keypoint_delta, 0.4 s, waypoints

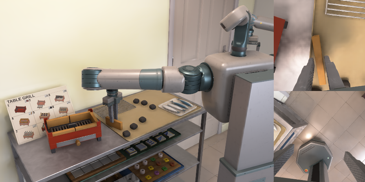R 661 504 1598, 0 100 0, 93 0 -36, 128. L -153 813 1432, 0 100 0, 60 0 80, 26. Base. Camera 873, 0 40 92, 100 1 0

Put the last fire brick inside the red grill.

R500500500 L500502500484500479516500521 B500500500
